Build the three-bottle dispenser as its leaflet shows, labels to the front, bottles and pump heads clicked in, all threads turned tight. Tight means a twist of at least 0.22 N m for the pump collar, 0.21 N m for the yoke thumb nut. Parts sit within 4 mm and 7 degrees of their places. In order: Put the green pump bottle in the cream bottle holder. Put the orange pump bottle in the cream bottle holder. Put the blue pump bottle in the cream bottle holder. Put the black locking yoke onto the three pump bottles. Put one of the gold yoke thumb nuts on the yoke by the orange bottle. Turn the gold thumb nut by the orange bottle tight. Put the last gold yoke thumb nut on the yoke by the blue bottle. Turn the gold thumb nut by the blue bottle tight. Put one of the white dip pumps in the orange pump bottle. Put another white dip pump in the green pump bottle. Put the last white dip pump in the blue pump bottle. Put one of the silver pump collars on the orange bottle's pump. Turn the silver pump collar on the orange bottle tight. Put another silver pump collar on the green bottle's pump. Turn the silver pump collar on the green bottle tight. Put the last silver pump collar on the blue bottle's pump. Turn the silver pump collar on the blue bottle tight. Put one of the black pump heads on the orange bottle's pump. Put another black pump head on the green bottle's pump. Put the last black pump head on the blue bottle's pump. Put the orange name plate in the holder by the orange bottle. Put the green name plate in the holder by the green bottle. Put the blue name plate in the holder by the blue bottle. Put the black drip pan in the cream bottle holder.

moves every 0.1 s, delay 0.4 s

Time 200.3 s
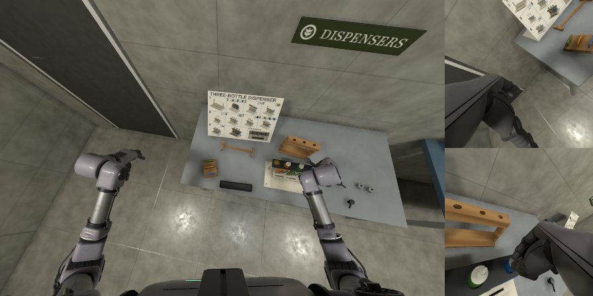C569 R623687295505600502582495557000t515536624i521552625m505551625r488543556l472540551e597644197 L400670291478595477476472407096t515512623i526395624m505394625r484394622l460398603e398638202

Rt500499500i500501500m500501500
hold
Rt500499500i500501500m500501500
Rt500499500i500501500m500501500
Rt500497500i500503500m500503500
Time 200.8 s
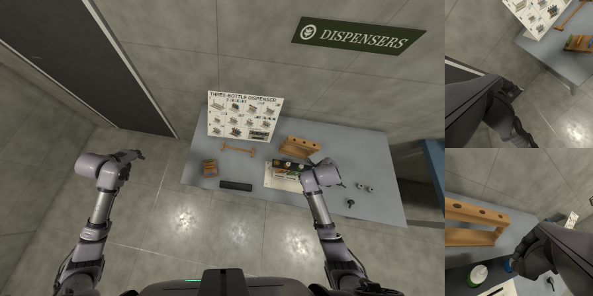C569 R623687294505600501582496557001t515536624i521553625m505551625r488543556l472540551e597644197 L400670291478595477476472407096t515512623i526395624m505394625r484394622l460398603e398638202

Rt500494500i501508500m500508499r500499503l500499502
Rt500495500m500510499r500499505l500499504
Rt500498500m500507500r500499505l501498505
R500498500t500501500r500499505l500499505
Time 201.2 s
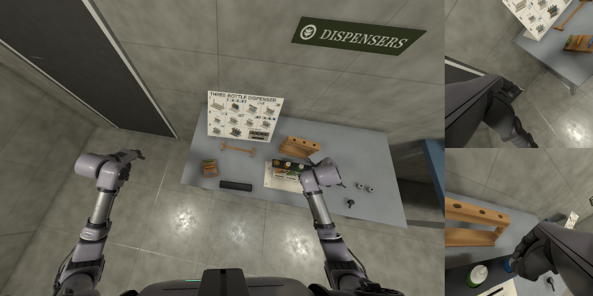C569 R623687294505600501582496557004t515534624i521554625m505553626r488543556l472540551e597644197 L400670291478595477476472407096t515512623i526395624m505394625r484394622l460398603e398638202

R500489501t500502500r500499505l500499504
R502480501t500499500i500503500m500502500r500499504
R511476501500495500500t500495500i501507500m500506500r500499503
R522480501500488500500t500491500i501510500m500509500l500500501
